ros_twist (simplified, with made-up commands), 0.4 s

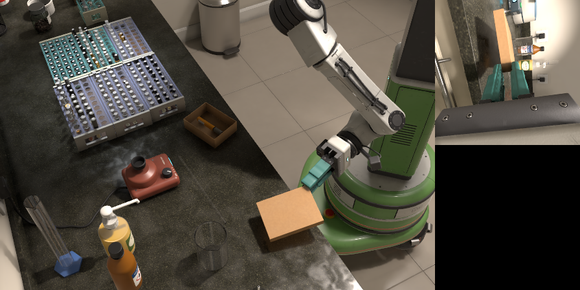R 132 563 66, 46 85 -25, 12 22 97, 16. Camera 61 1265 984, 26 -62 -74, -94 -33 -5

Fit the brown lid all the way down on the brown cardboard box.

twist: {linear: {x: 0.164, y: -0.126, z: 0.068}, angular: {x: -0.05, y: 0.02, z: -0.70}}
gripper: {position: 0.014}
